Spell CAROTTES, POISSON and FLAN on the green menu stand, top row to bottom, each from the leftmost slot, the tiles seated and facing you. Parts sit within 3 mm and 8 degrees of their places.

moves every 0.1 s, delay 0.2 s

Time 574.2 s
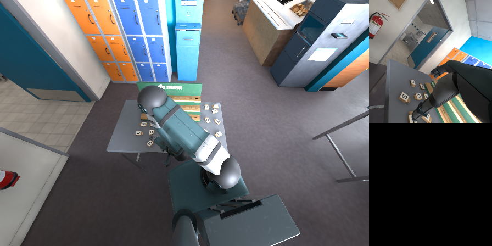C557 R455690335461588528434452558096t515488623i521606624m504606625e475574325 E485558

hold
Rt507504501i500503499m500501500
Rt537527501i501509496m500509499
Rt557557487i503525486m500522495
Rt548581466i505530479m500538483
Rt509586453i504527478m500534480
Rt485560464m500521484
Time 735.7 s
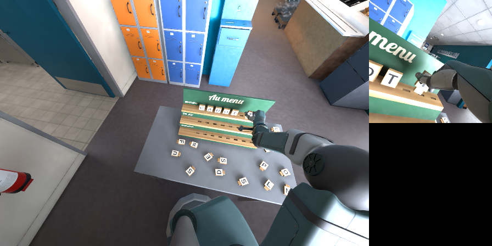C557 R601650364512580559544442569000t556553614i521542564m506549620e567553265 E570558

R497503505501499499500
hold
R500499499
hold
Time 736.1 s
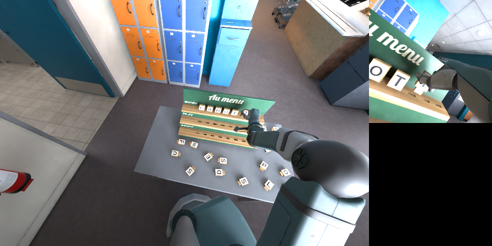C557 R600652367513578561540439569000t556553614i521542564m506549620e567556267 E570558

hold
R499500503495500503500
R499500507491500506500
R499501510488500508500
R500505510487501508500
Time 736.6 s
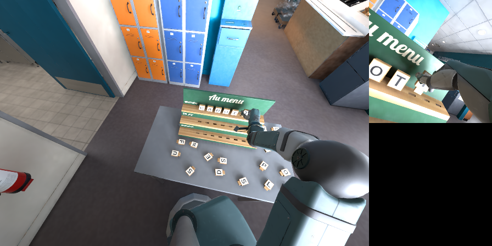C557 R599652368511581558541443571000t556553614i521542564m506549620e566555266 E570558

R502507510490501506500
R504508508494500503500
R505507506497500501500
R505506504
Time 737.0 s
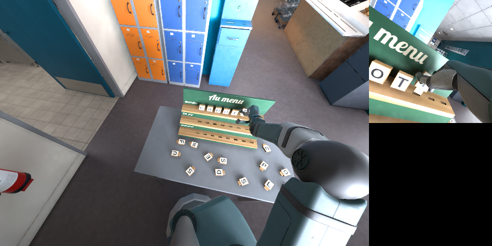C557 R599655371503589545547459578000t556553614i521542564m506549620e567556267 E570558

R504504504
R504503503
R503503503
R502503502500500500500
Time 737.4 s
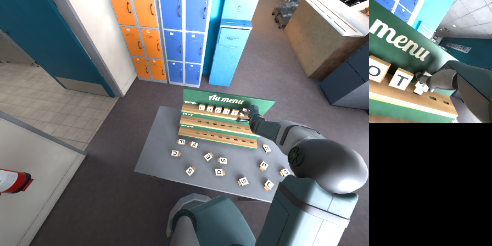C557 R601657373503590543547461579000t556553614i521542564m506549620e567558269 E570558

R502502502
R502501501501500500500
R501501499504500498500
R501502497507500496500
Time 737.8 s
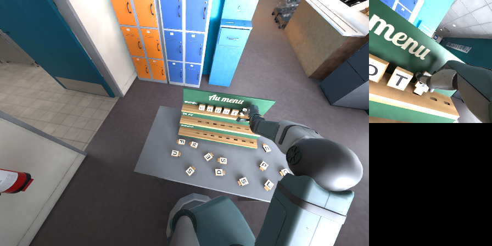C557 R602658374503590543547461579000t556553614i521542564m506548619e568560270 E570558

R500503496510499494500
R499504495512499493500
R499503496508499495500
hold
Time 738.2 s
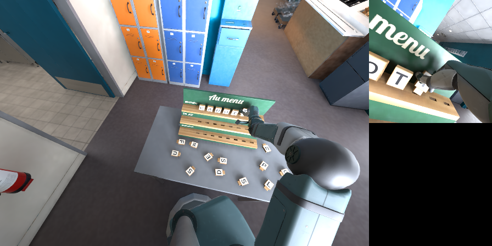C557 R602658374509585553544449574000t556554613i521542564m506548619e569561271 E570558

hold
R499502498505499496500
R498504496509499493500
R497505496509498492500
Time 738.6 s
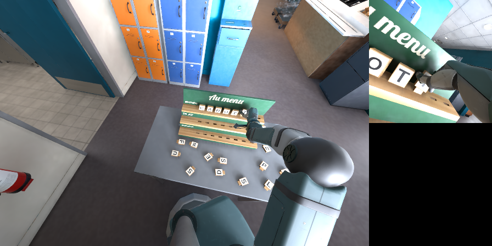C557 R602659373511581557542444572000t556554613i521542564m506548619e569563272 E570558

R497506496507499492500
R498505497505499494500
R499504498503499496500
R500503499
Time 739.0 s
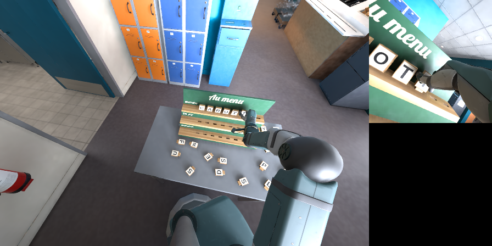C557 R601661372518572566533432565000t556554614i521542564m506548619e569567275 E570558

hold
hold
R501500500500500500500t504490503m500501501
Rt503489504
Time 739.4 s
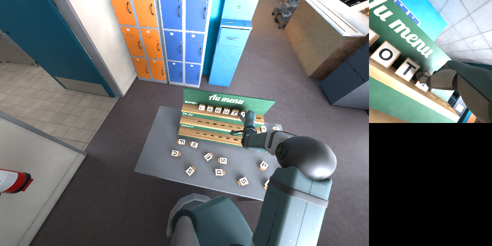C557 R601661372520571568531430564000t556554613i521542564m506549620e570568275 E570558

Rt502489504
R500500500t498494502m499501501
Rt497495502m499501502
Rt498495502
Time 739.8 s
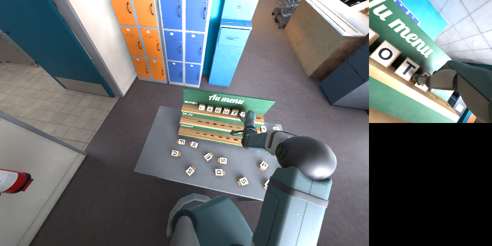C557 R601661372520571568531430564000t559542618i521542564m506549620e570568275 E570558

Rt498497501m500501502
Rt499498501m500502501
Rm500501501
Rt500498500
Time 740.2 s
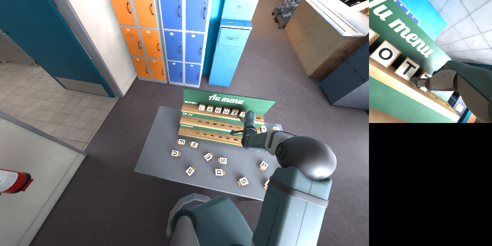C557 R601661372520571568531430564000t556537620i521542564m505552623e570568275 E570558

Rt500499500
hold
R499500498t499504499
R496499489498500498500t498504499
R491498478495499496500
R485498469489497491500t499503499
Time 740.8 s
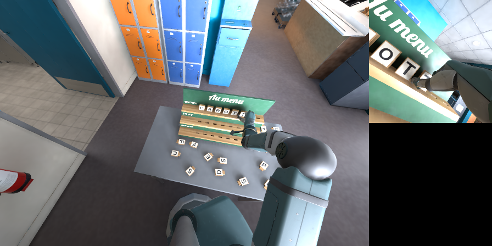C557 R600661370521571567530430565000t555539619i521542564m505552624e569567274 E570558

R479499465483494487500t499503499
R475501464478491484500t499503499
R473502466476488482500t499503499
R473501470476486482500t499503499
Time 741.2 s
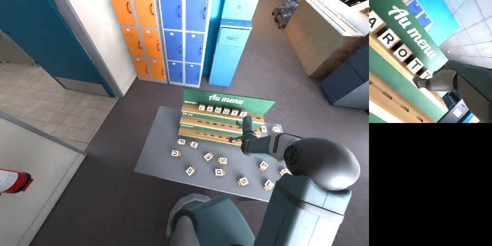C557 R593661356529580553514442580000t554542618i521542564m505552624e565556268 E570558

R473501474476484482500
R473501478476482482500t500502499
R472501481476480483500t500502499
R471501485477479484500
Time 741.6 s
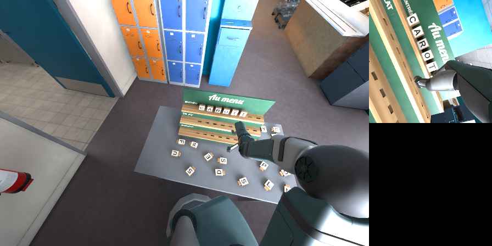C557 R582662344542585532482473595000t553545617i521542564m505552624e558546260 E570558

R470502487478477484500
R469504490479475485500
R468504493480474486500t499501500
R467506496481474487500
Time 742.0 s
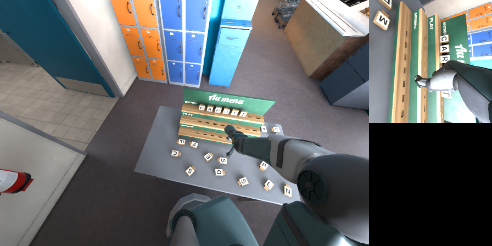C557 R571663338553582522450510586000t553546616i521542564m505552624e552542255 E570558

R466507497482473488500
R465509497482472489500
R463510498483472490500
R462512498484471491500
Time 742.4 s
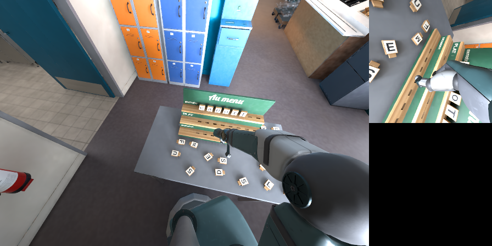C557 R558666336559577523426541554000t552547616i521542564m505552624e547542257 E570558

R461513498485471491500
R460515497485471492500
R459516496485471493500
R459517495486471494500
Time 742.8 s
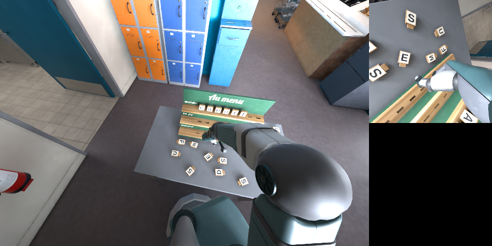C557 R542671335558576531419558509000t552547616i521542564m505552624e539547263 E570558

R459518494487472494500
R462519493488474495500
R466519493489476496500
R474517494491481497500
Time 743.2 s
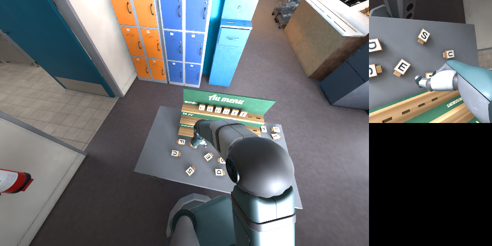C557 R526679333550578538430562466000t552547616i521542564m505552624e530554269 E570558

R482514495494487498500
R491508497497494499500
R497503498
R500500499
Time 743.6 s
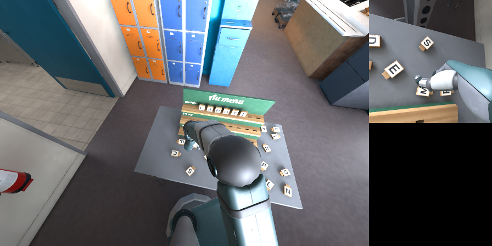C557 R517685332545580540441560446000t552547616i521542564m505552624e525560272 E570558

hold
B501500499
B508500489
B519500471
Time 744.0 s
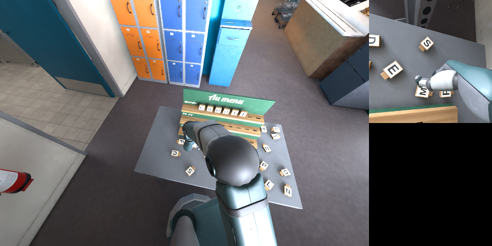C557 R517685331545580540441560447000t552547616i521542564m505552624e525560272 E570558

R503500501 B529499453
B533498444
R502500500 B529498451
B518499469
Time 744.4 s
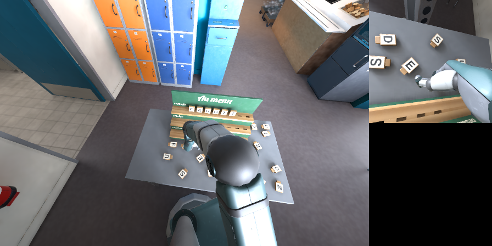C557 R517685331545580540440560447000t552547616i521542564m505552624e524560272 E570558

hold
R496499499
hold
hold
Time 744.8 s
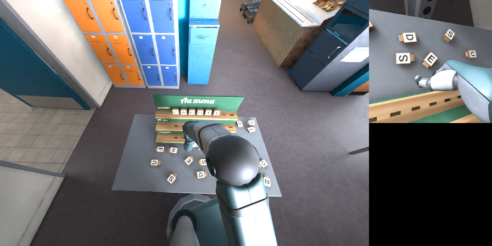C557 R517685332545580540441560447000t552547616i521542564m505552624e525560272 E570558

hold
hold
R499509499 B500500500
R499518499
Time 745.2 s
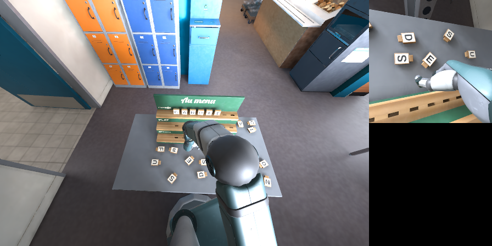C557 R517685332545580540441560447000t552547616i521542564m505552624e525560272 E570558

R499515499
R499505500
hold
hold
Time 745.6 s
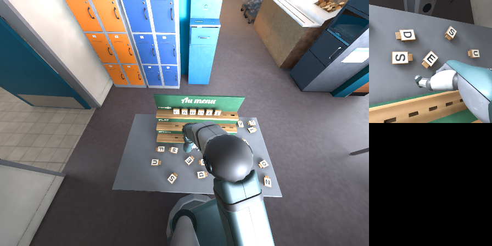C557 R517690331545580540441560447000t552547616i521542564m505552624e524563274 E570558

hold
Rt500502499m500493495
Rt504503498
Rm500494495
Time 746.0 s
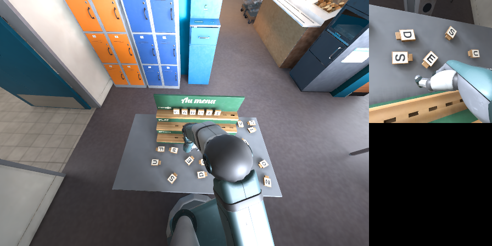C557 R516690331545580540441560447000t552547616i521542564m505550622e524563274 E570558

Rt503501498m500497496
Rt503500498m500498496
Rt503500498m500498496
Rt503502498m500498496
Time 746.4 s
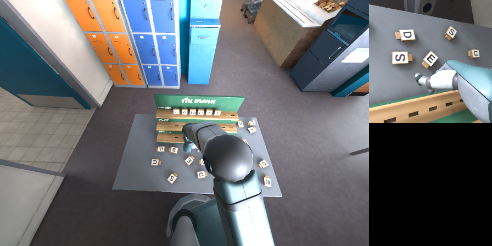C557 R516690331545580540441560447000t557550613i521542564m505543615e524563274 E570558

Rt503502498
Rt503502498
Rt503501498
Rt503501498
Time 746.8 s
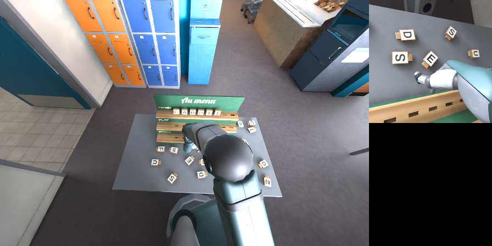C557 R516690331545580540441560447000t561552611i521542564m505541612e524563274 E570558

Rt503501498
R500500499t501497501
R496501493t501497501
R492502487
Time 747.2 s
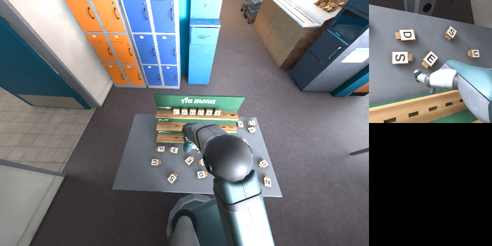C557 R516690331545580540441560447000t564552609i521542564m505541612e524563274 E570558

R488503481
R486503479500499500500t500499500
R486505477
R486507477
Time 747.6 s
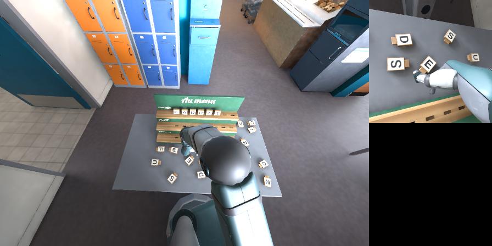C557 R512691324545580540441560446000t564550610i521542564m505541612e521561272 E570558

R489511481
R492514487
R496516493
R498514497500499500500
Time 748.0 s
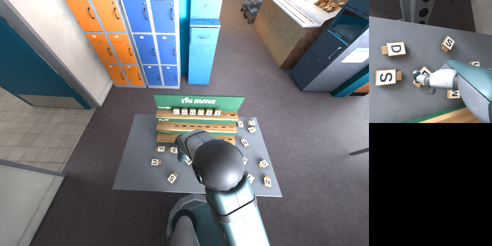C557 R507695317545580540441560446000t564549610i521542564m505541612e517561270 E570558

R500511499
R500509500
R501506500
R502504498
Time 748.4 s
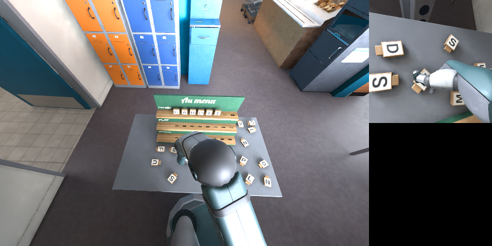C557 R507701316544580541441560446000t564549610i521542564m505541612e515565272 E570558

R502503497
R502502498
R501502499500501500500
hold
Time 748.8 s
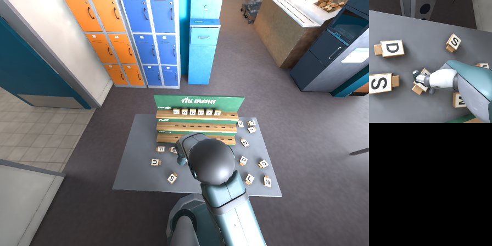C557 R507702315544580541441560446000t564549610i521542564m505541612e515566273 E570558

R500501500
Ri499501500m501502501
R500501500m501502502
Ri499502500m501503503
Rt491507501i500501500m501504503
Rt491508501i501500500m501504503
Rt491508500i501499500
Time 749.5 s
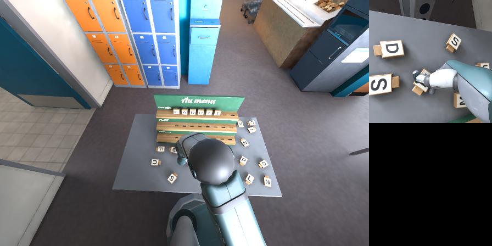C557 R507702315545580540441560446000t562550611i520543563m505541612e515566273 E570558

Rt492508500i501498500
Rt492508500
Rt491507500
Rm500503502
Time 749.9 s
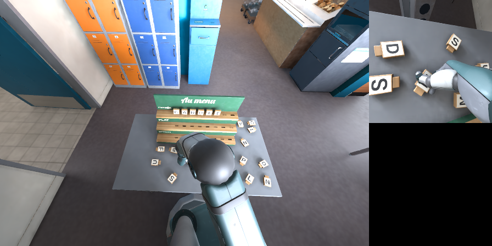C557 R507702315545580540441560446000t557554612i521541563m505541612e515566273 E570558

Rt493505499i500501500
hold
hold
R500500501t496503500
R500497501
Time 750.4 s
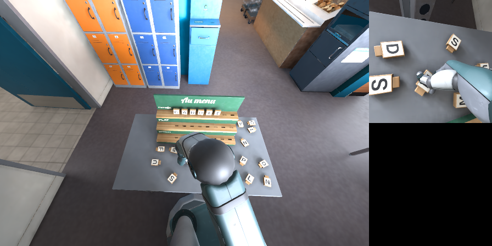C557 R507702315545580540441560446000t555556612i521542563m505542612e515566273 E570558

R500493500
R500490500
R500487500
R500487500
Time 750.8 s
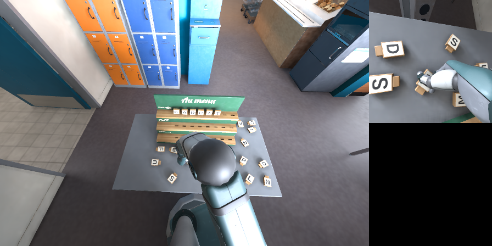C557 R507700315545580540441560446000t554557611i521542563m505545614e516564272 E570558

R500491499
hold
hold
hold
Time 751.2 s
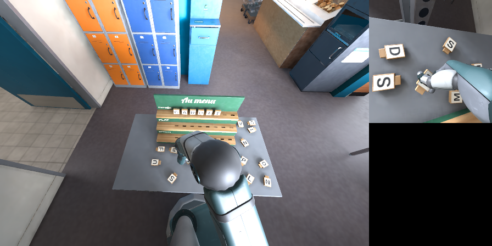C557 R507696315545580540441560446000t554557611i521542563m505545614e517561270 E570558

Rt492508498m500505503
hold
Rt492508499m499505503
Rt492507499m499502502
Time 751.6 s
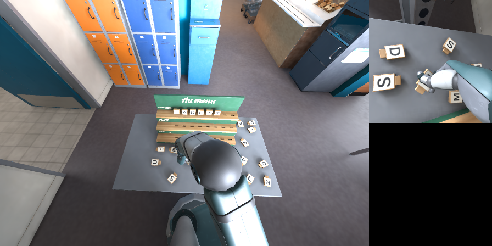C557 R507696315545580540441560446000t553560610i521542563m505548617e517561270 E570558

Rt494504500m500499501
Rm501497500
hold
hold
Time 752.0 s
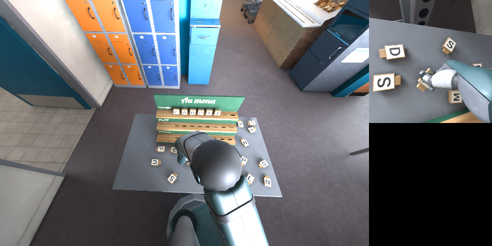C557 R507696315545580540441560446000t551563610i521542563m503553620e517561270 E570558

hold
R502492502501502501500
R505484505503506501500
R510478510506514503500
